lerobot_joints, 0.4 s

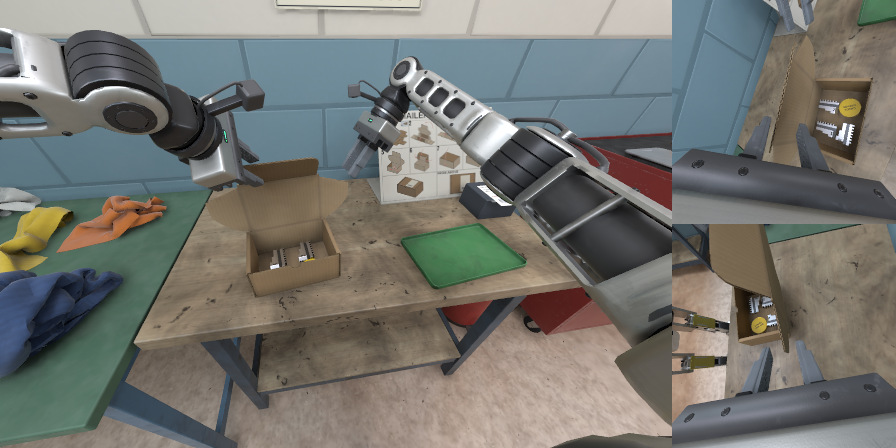R joints 88 24 -63 39 104 -100 -73, 592 -168 214, -7 57 -82, 100 6 -4, 34. L joints 118 34 -105 110 76 -54 -9, 518 38 268, 63 -34 -70, -76 -6 -65, 36. Torso joints 413. Base. Head -13 39. Camera 123 -20 447, 75 -18 -63, -23 -97 0
{"right_j1.pos": 88.3, "right_j2.pos": 24.0, "right_j3.pos": -63.1, "right_j4.pos": 39.2, "right_j5.pos": 103.8, "right_j6.pos": -99.5, "right_j7.pos": -73.1, "right_grip.pos": 30, "left_j1.pos": 118.3, "left_j2.pos": 34.5, "left_j3.pos": -104.5, "left_j4.pos": 109.6, "left_j5.pos": 76.0, "left_j6.pos": -53.9, "left_j7.pos": -9.2, "left_grip.pos": 33, "t1.pos": 412.9, "forward.pos": 0.0, "left.pos": 0.0, "turn_left.pos": 0.0, "pan.pos": -13.5, "tilt.pos": 39.4}

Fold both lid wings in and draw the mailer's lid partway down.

{"right_j1.pos": 88.3, "right_j2.pos": 23.9, "right_j3.pos": -63.1, "right_j4.pos": 39.2, "right_j5.pos": 103.8, "right_j6.pos": -99.5, "right_j7.pos": -73.1, "right_grip.pos": 30, "left_j1.pos": 115.6, "left_j2.pos": 45.3, "left_j3.pos": -99.1, "left_j4.pos": 102.9, "left_j5.pos": 102.2, "left_j6.pos": -59.7, "left_j7.pos": -32.1, "left_grip.pos": 33, "t1.pos": 412.9, "forward.pos": 0.0, "left.pos": 0.0, "turn_left.pos": 0.0, "pan.pos": -13.4, "tilt.pos": 39.4}
